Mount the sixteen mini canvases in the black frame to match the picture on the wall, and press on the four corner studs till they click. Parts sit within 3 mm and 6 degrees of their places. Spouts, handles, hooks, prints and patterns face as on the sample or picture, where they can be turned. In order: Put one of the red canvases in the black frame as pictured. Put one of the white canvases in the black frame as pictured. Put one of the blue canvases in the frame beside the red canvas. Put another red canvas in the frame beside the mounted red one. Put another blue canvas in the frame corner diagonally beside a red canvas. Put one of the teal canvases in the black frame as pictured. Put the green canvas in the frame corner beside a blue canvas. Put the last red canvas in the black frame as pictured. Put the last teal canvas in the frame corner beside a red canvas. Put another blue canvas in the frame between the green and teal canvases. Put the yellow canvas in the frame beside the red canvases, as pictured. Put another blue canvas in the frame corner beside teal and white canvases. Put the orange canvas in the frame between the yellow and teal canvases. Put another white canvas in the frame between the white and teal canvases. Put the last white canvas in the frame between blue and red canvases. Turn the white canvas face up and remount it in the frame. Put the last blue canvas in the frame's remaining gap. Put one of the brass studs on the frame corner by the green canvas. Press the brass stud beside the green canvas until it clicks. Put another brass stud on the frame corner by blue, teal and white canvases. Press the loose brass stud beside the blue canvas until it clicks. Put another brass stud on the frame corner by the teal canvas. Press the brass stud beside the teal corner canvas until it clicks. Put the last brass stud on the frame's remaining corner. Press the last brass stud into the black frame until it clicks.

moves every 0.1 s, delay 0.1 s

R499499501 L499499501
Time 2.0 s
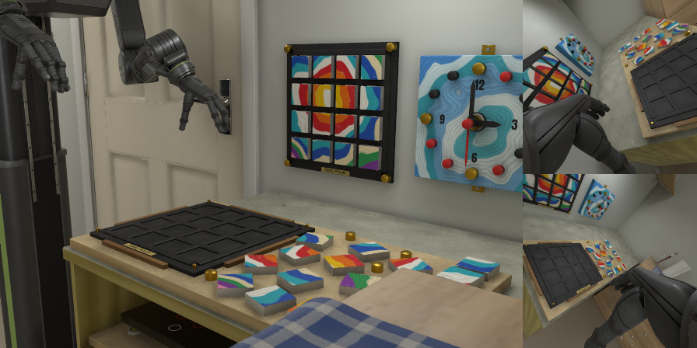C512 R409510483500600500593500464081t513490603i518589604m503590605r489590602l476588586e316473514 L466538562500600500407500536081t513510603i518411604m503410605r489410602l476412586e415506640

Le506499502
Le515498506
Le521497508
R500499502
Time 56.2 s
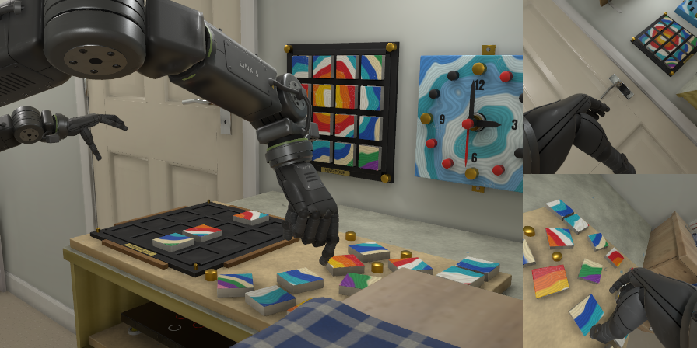C512 R521563432484597517565523428039t513504605i512575605m505537562r492534555l482533550e462492389 L404552601559571539441571461081t513510603i518411604m503410605r489410602l476412586e294556554

R554500459489502490500e510519512
R550504463489502490500e511521515
R543510468490502491500e511524515
R533517475492502492500e510524514
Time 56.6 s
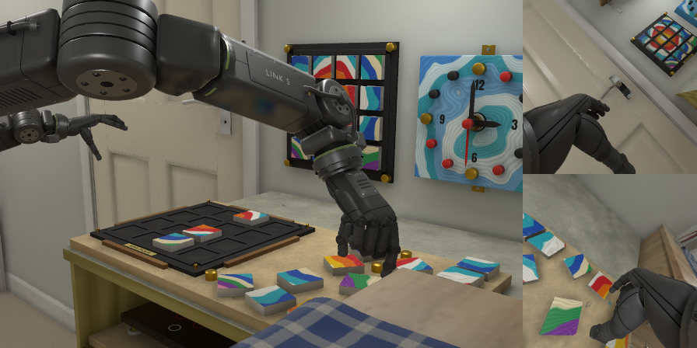C512 R538564418493600507565510424039t513504605i512575605m505537562r492534555l482533550e465498393 L404552601559571539441571461081t513510603i518411604m503410605r489410602l476412586e294556554

R523521483494501494500e508523512
R513517491
R506510497498500497500
hold
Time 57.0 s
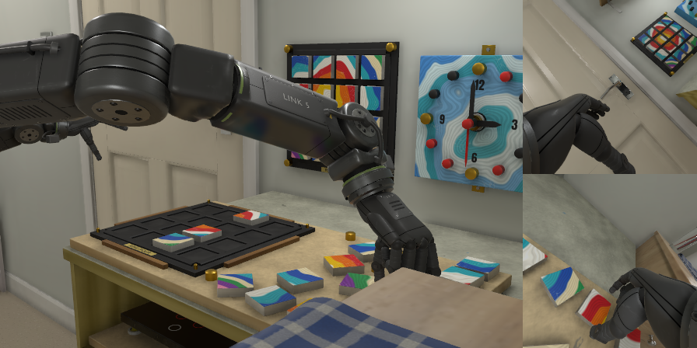C512 R546570412499600501564501423039t513504605i512575605m505537562r492534555l482533550e467503395 L404552601559571539441571461081t513510603i518411604m503410605r489410602l476412586e294556554

hold
hold
hold
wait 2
R499499501
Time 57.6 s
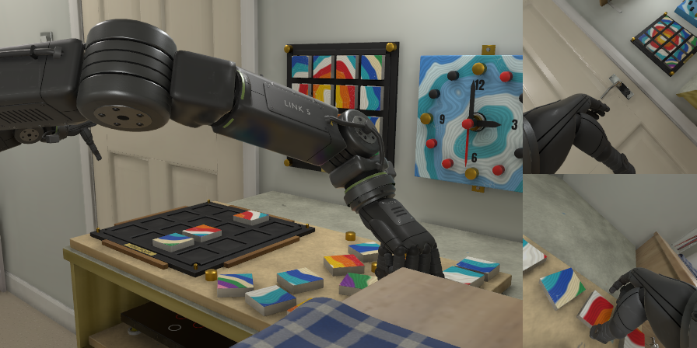C512 R546571413500600500564500423039t513504605i512575605m505537562r492534555l482533550e467504396 L404552601559571539441571461081t513510603i518411604m503410605r489410602l476412586e294556554

hold
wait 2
R499505500
R498511500
R498514499
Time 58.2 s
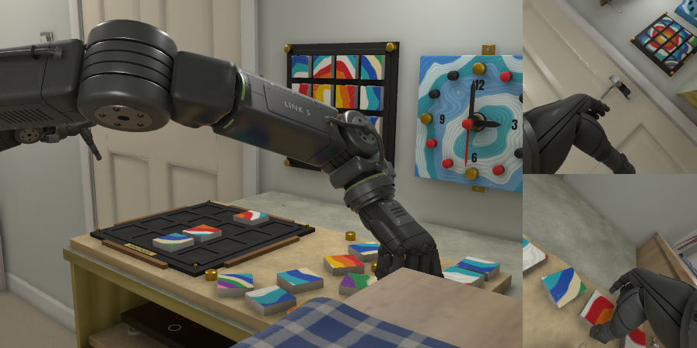C512 R546572413500600500564500423039t513504605i512575605m505537562r492534555l482533550e467504396 L404552601559571539441571461081t513510603i518411604m503410605r489410602l476412586e294556554

R499512499t500502500i500496500
R499509499t500504500i500494500
R499505500i500494500
Rt500504500i500494500
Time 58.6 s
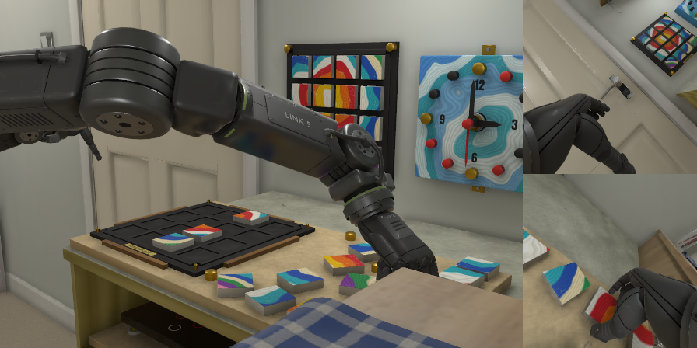C512 R546576413500600500564500423034t513507605i512569605m505537562r492534555l482533550e467506396 L404552601559571539441571461081t513510603i518411604m503410605r489410602l476412586e294556554

Rt500503500i500495500
Rt500499500i500499500
Rt500504500i501495500
Rt500509499i501491499m500500497r500500498l500500498
Rt500513499i501488499l501500498
R499498500r500500498
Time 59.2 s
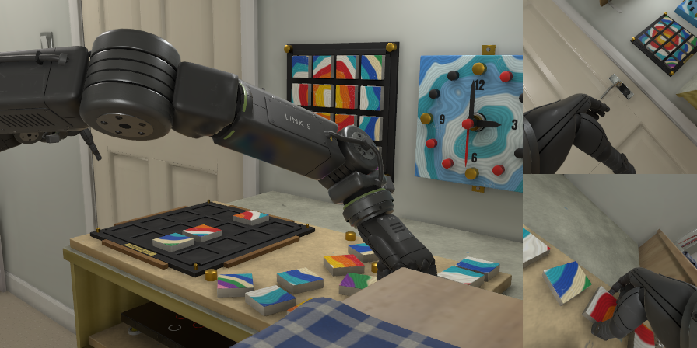C512 R546576413500600500564500423031t513508604i513567605m505537561r492534554l482533549e467506397 L404552601559571539441571461081t513510603i518411604m503410605r489410602l476412586e294556554

R499490500t500513499i501486498m500500497r500500498l501501498
R498480500500499500500t501513499r500500498
R494470505501494501500m500500497r500500498l500500498
R488466511502487503500
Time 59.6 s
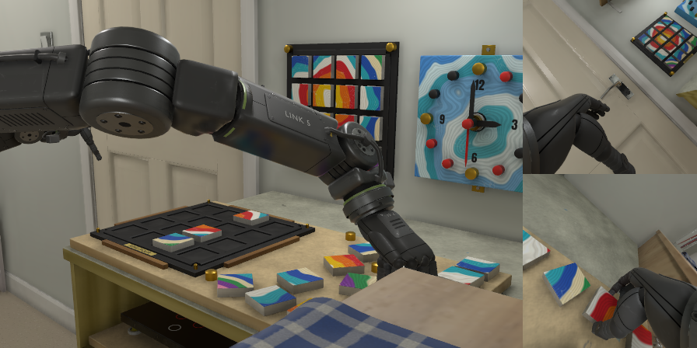C512 R546573413500600500564500424031t513509604i512566605m505537557r492534552l483534547e467504395 L404552601559571539441571461081t513510603i518411604m503410605r489410602l476412586e294556554

R479469520504477505500m500500498r500500498l500500498
R471476528505468507500
R465484535506460508500m500500498r500500498l500501498
R461491540506455510500
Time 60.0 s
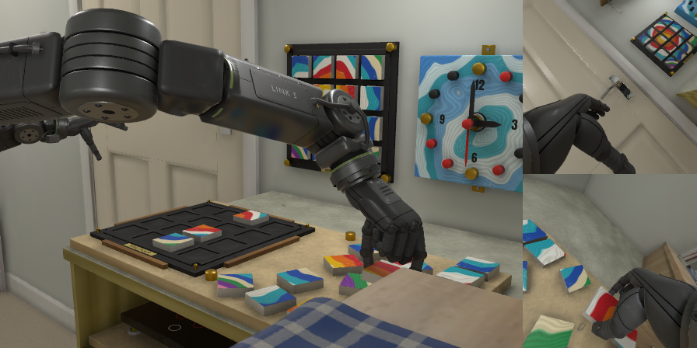C512 R540564420494600503581507442031t513508604i512566605m505537555r492534550l482534545e463501386 L404552601559571539441571461081t513510603i518411604m503410605r489410602l476412586e294556554

R458496543505453510500
R457498544503452510500m500501499r500501499l500501499e493500487
R456499545502451510500e496497494
R456499546501450509500
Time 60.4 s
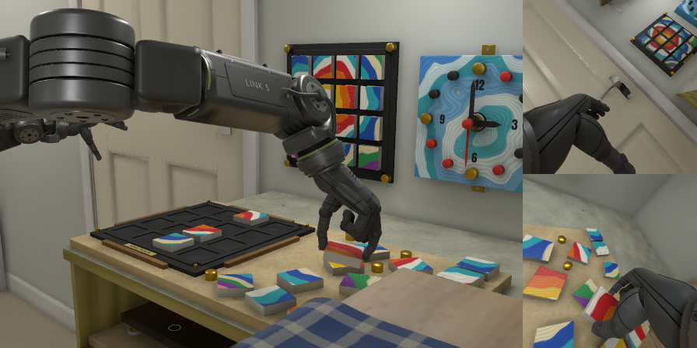C512 R526562433482598501598518489031t513508604i512566605m505538553r492534548l482535543e460501380 L404552601559571539441571461081t513510603i518411604m503410605r489410602l476412586e294556554

R455500546500450508500
R455500546499451506500r500501499
R455500547499451504500
R454500546499451503500
